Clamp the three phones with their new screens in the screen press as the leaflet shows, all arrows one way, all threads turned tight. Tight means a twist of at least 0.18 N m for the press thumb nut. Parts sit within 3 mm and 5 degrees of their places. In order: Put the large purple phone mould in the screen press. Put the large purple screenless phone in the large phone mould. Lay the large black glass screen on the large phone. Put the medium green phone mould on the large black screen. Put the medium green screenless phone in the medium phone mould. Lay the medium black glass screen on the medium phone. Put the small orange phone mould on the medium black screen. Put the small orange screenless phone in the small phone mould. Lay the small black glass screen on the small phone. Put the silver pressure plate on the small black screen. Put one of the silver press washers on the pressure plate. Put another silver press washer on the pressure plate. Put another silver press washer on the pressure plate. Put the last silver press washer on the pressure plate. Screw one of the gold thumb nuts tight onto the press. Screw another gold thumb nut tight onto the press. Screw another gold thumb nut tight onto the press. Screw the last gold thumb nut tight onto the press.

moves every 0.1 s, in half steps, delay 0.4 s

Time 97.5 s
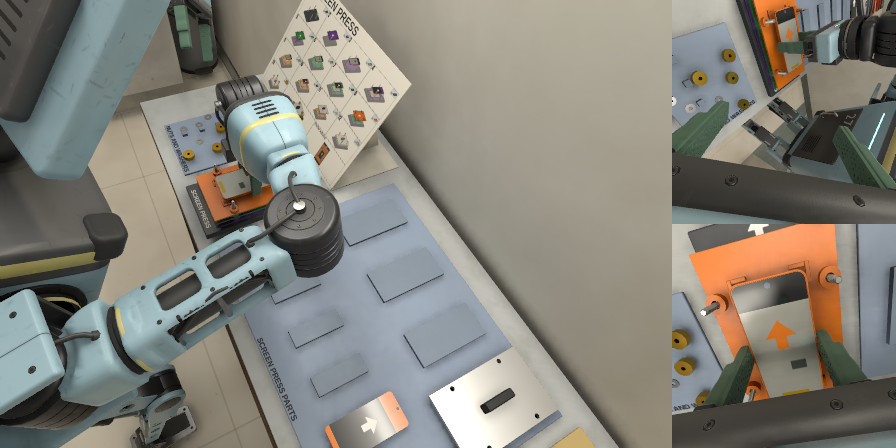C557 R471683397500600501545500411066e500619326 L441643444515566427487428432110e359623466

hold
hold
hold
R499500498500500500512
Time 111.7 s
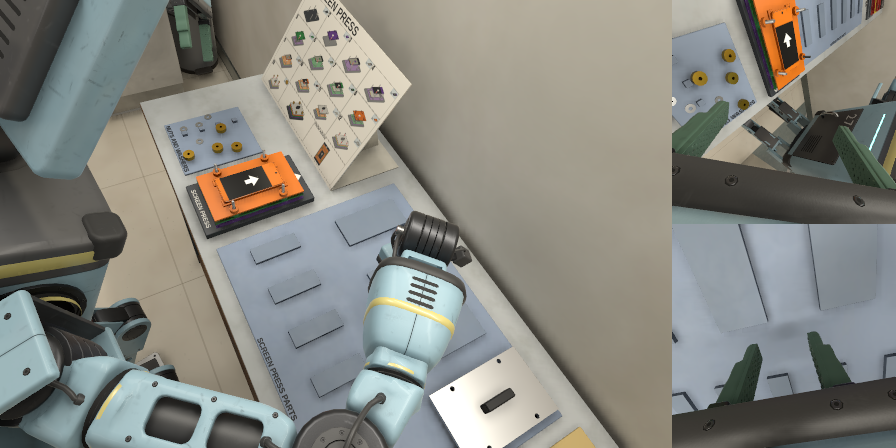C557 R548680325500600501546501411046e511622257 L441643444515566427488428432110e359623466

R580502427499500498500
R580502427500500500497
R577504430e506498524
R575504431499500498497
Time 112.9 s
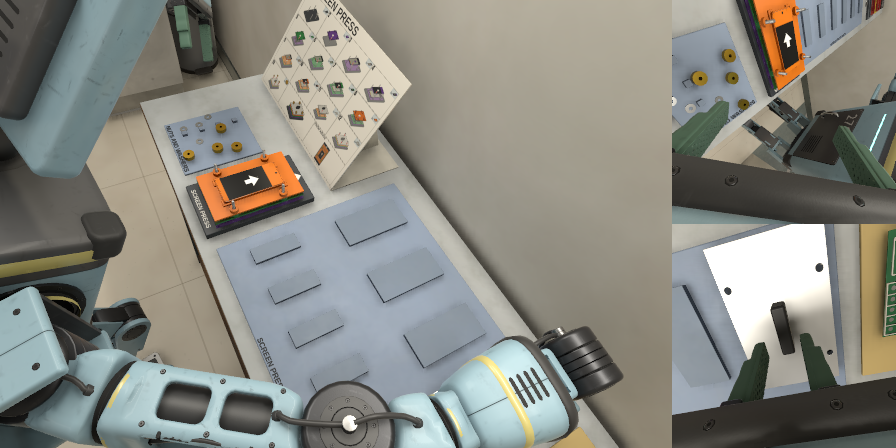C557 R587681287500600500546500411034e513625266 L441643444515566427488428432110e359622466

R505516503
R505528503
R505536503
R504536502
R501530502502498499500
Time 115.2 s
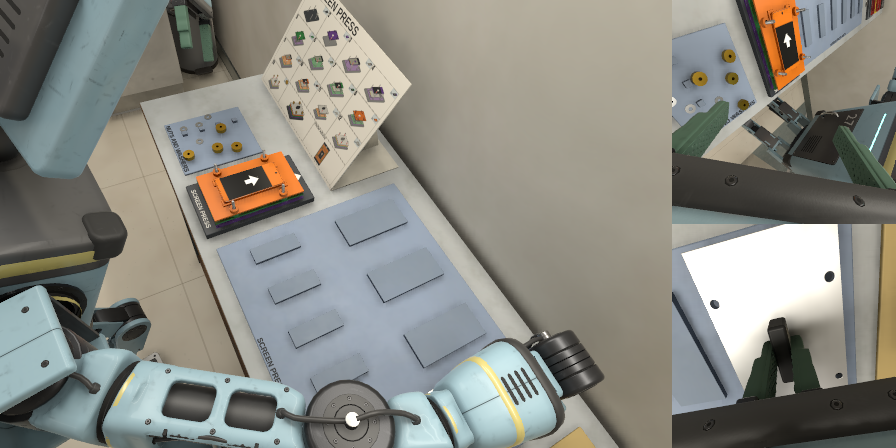C557 R587688290500600500546500411016e513628266 L441643444515566427488428432110e359622466

R422488572
R420486573e498484494
R420486573
R420486573
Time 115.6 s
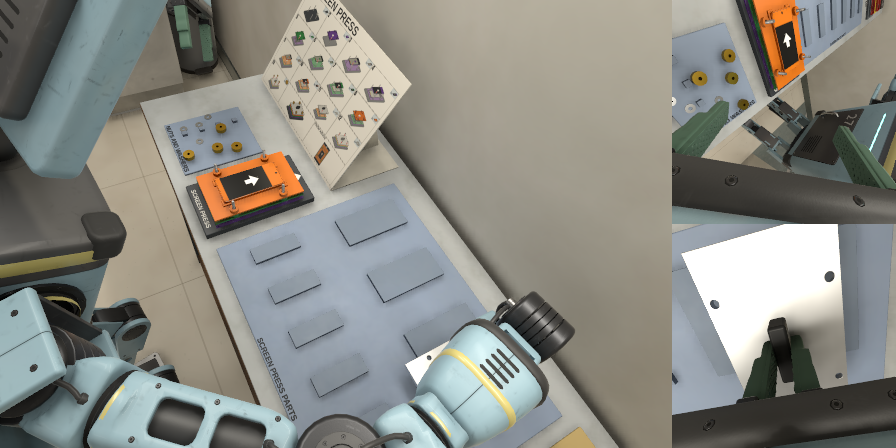C557 R573682303501600500546500411016e511624256 L441643444515566427487428432110e359622466

R422484574
R422486572
R422486572
R422486572e507488539
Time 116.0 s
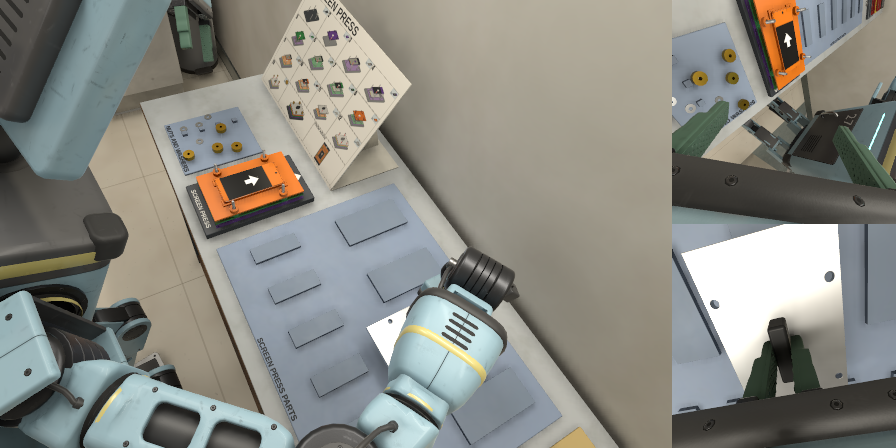C557 R558680316500600500546500411016e510622256 L441643444515566427488428432110e359623466

R422488572e506482543
R422488572501500502500
R422488572
R422486572
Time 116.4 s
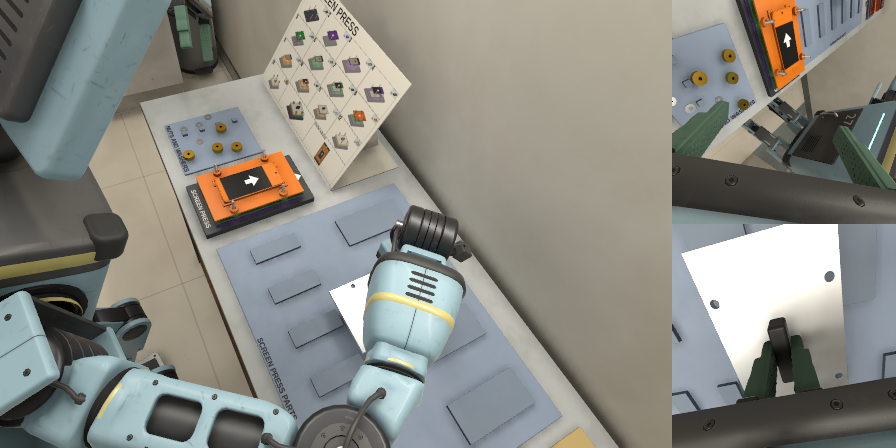C557 R539677334500600500546500411016e512620263 L441643444515566427488428432110e359623466

R420486570
R422488572e498482571
R422488572
R422486572
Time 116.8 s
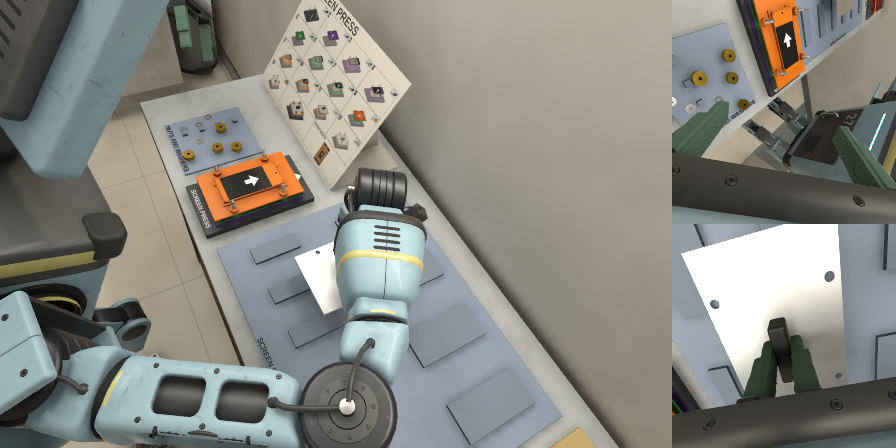C557 R522675350500600501546501411016e513617275 L441643444515566427488428432110e359622466

R423488570
R423486570
R422486572
R420488570e471484585
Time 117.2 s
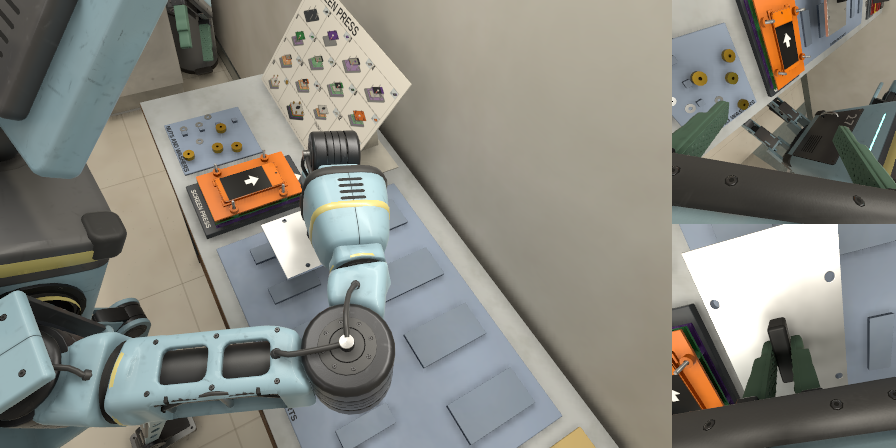C557 R505673365500600501546501411016e513614290 L441643444515566427487428432110e359622466

R425490569e467484580
R429490565
R440496556
R452504542
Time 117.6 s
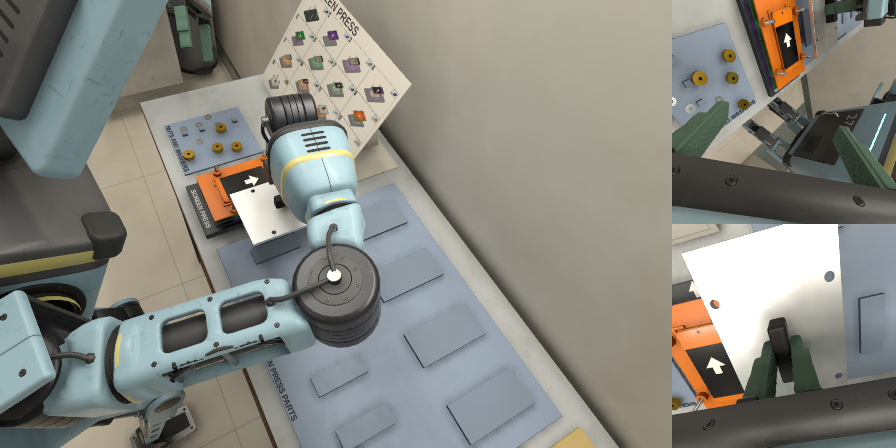C557 R489671381500600501546501411016e508612308 L441643444515566427488428432110e359622466

R467506529
R480502517
R492500507
R498498501
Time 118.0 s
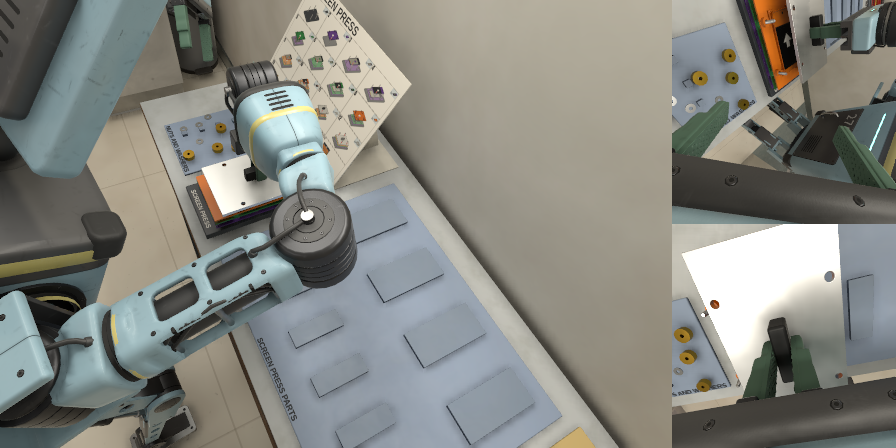C557 R474671394500600501546501411016e501612323 L441643444515566427487428432110e359622466

hold
hold
R500498500
R500502500
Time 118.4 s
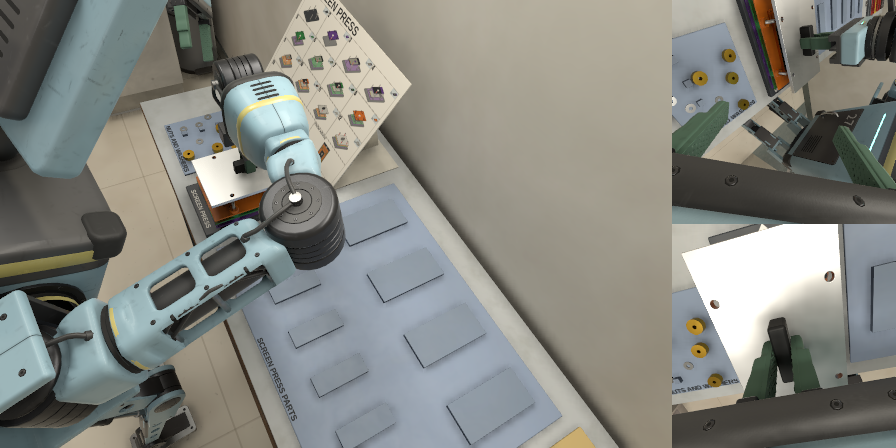C557 R471672397500600501546501411016e499612325 L441643444515566427487428432110e359622466

R499506498
R499508498
R500508500
R500510500
R500514500
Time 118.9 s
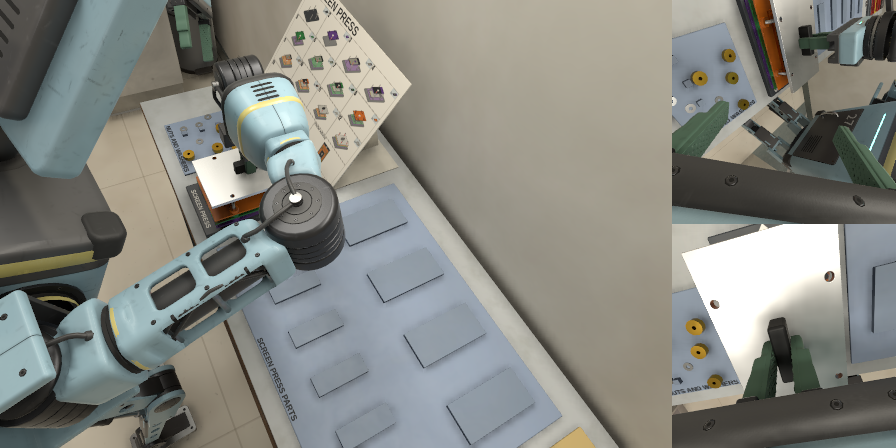C557 R471673397500600501546501411016e499613325 L441643444515566427487428432110e359622466

R500518500
R499518498
R499516498
R500510500
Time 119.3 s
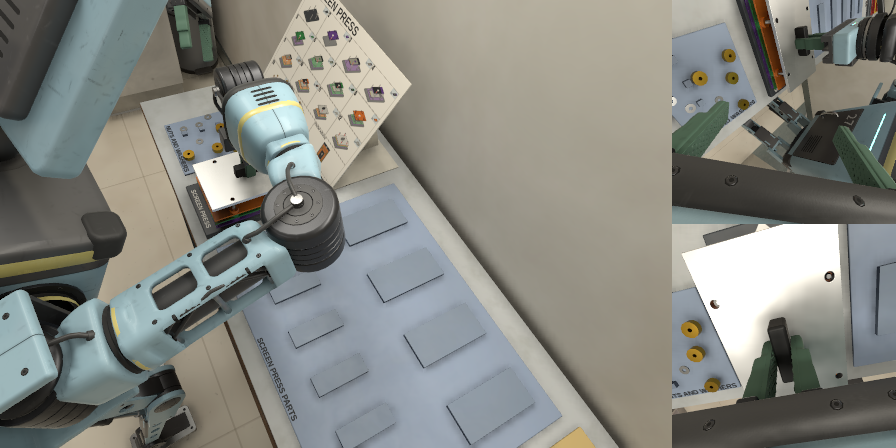C557 R471676397500600501546501411016e500614326 L441643444515566427487428432110e359622466

hold
R498498501
hold
hold
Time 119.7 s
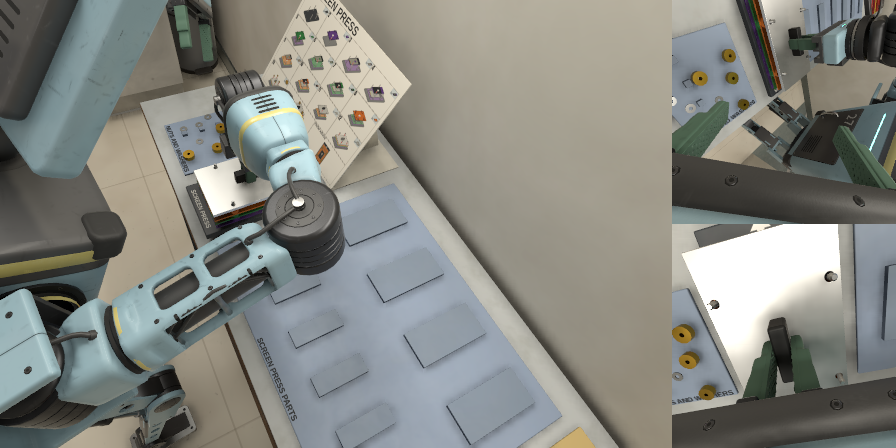C557 R471680397500600501546501411016e500617326 L441643444515566427487428432110e359622466

hold
R500500500500500500518 L499506498503500500500
R500498500 L497514497507500502460
R500488497 L496526493514500504460
R505476493501502502500 L495538491520500504460
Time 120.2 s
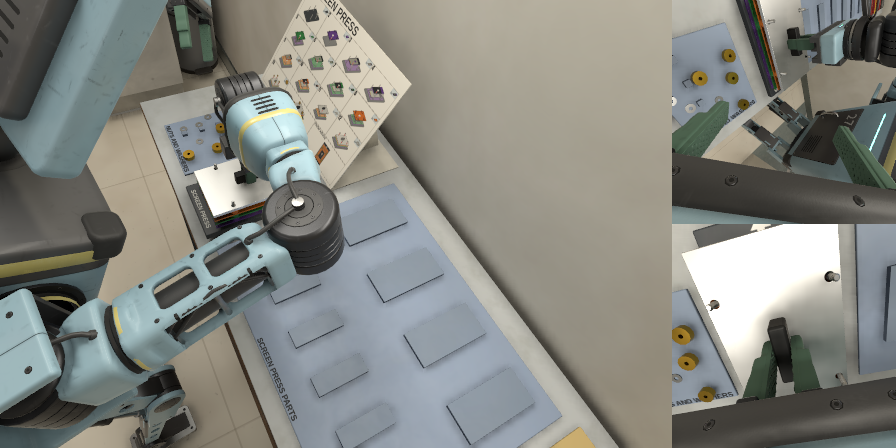C557 R471681397500600501546501411016e500617326 L441643444515566427487428432110e359622466

R512460484505506503500 L494550490528500505460
R519446470511510504540 L491562487532500506460
R530440455517514507540 L491566484535500506468
R539442444522518510540 L491568484536500508500
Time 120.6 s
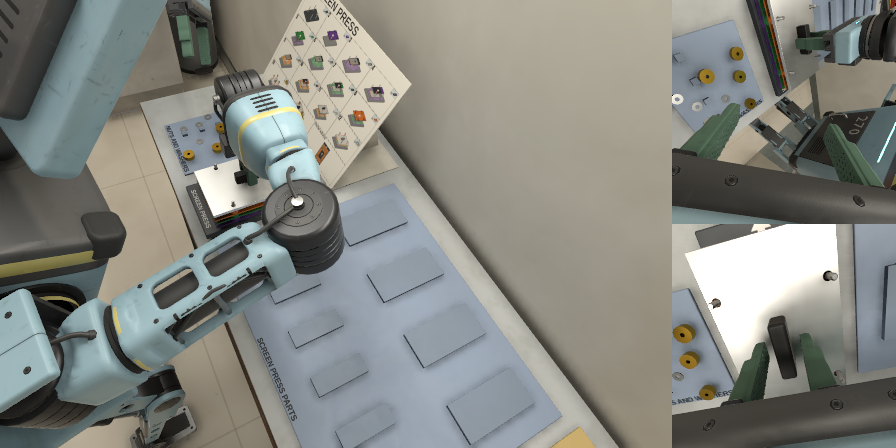C557 R471679397500600501546501411034e500616326 L441647443514572432489433427081e359622466

R545446433525522513540e539488378 L492568485536498508500e503494497
R549448428526524514533e533496367 L492568485536500508500
R550448427526524517500e523506363 L490566485538500507500
R550450427524522519500 L490566485538500507500
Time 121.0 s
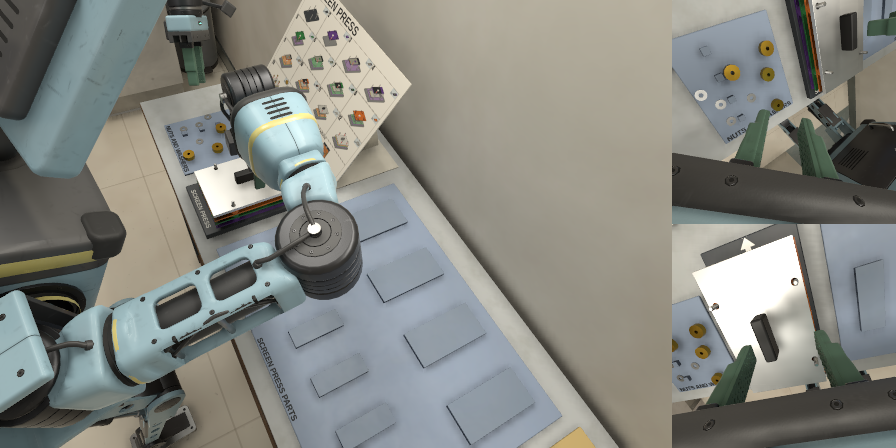C557 R476667390497599511538511408069e505612315 L439660440511587451491452413028e357623466

R551448428524522519500 L491562487536500508500
R551448428524522519500 L492558488534500508500
R550448427524522521500 L493544492524500506500
R550448427524520521500 L496526495515500502500
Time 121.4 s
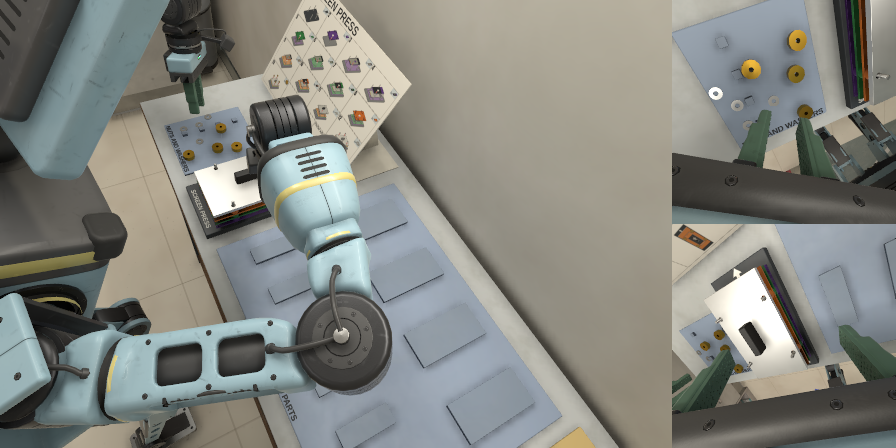C557 R486656374490594532519533408110e512611287 L437675437505597477494477403028e358623466

R549448428523518523500 L497512497
R547452435521518521500
R534464451517512517500
R522478467509508511500
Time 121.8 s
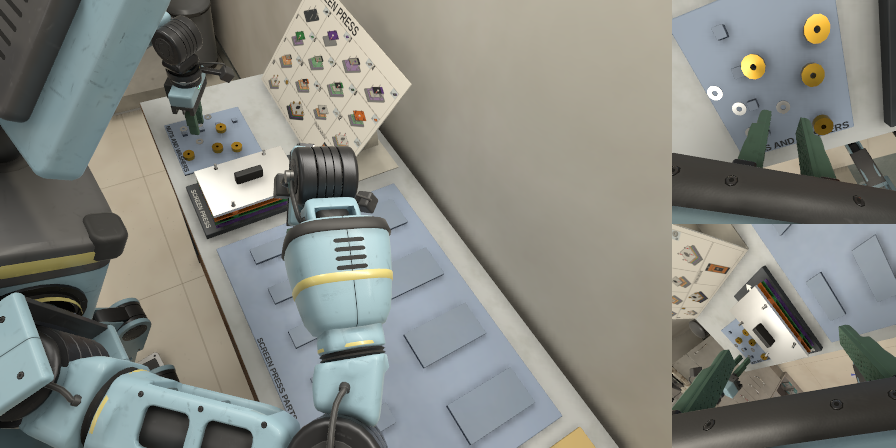C557 R498643356482583553495553415110e509618253 L435686434501600499494499400028e364624466

R511488485502504506500
hold
hold
hold
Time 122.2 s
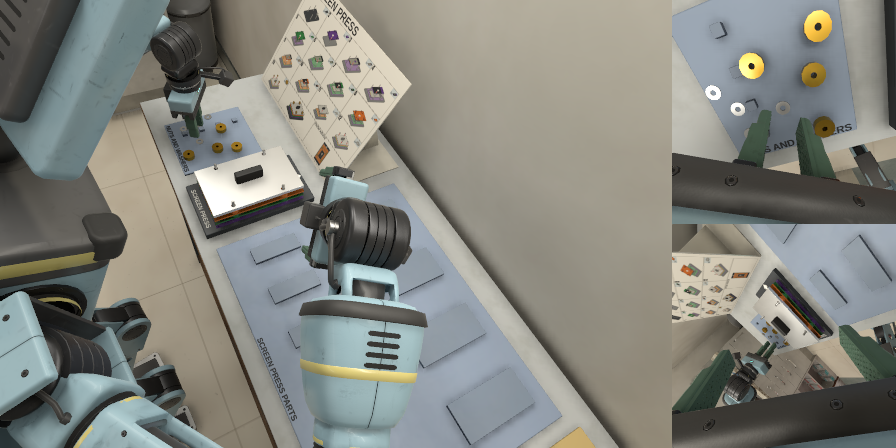C557 R506635345479573565481562424110e504621240 L435687434501600500494500400028e365624466

L500508500501500502500
L500518500
L498532501
L498540501
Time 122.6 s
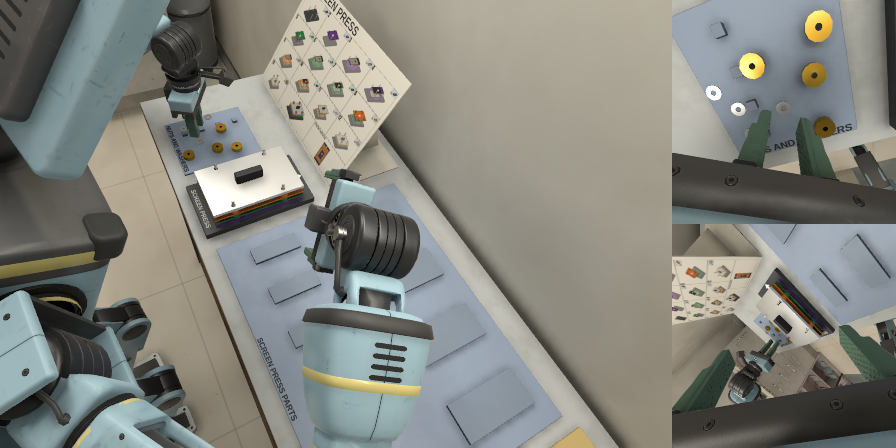C557 R507634344478573565479562424110e503622238 L435687434501600500494500400028e365624466

L500536500e503508500
L500528500
L501516502
R500502500 L500510500
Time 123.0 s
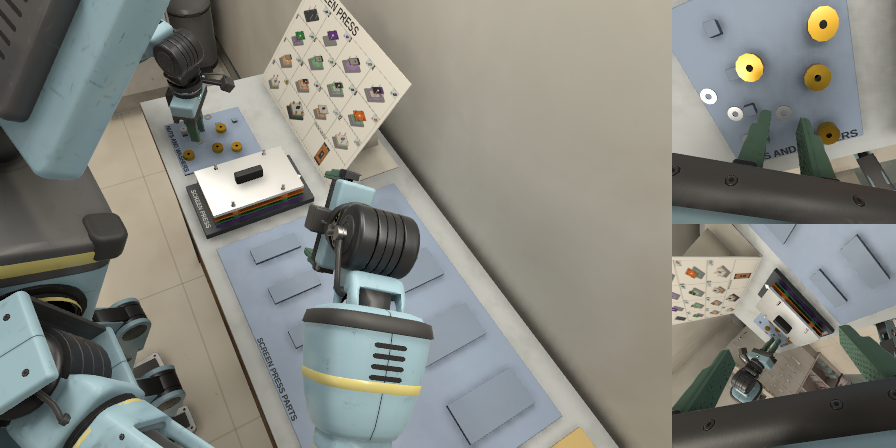C557 R507635344478573565479562424110e503622238 L435692434500600500494500400028e365626466

hold
L501504502500500500497
hold
L501504502500498500497
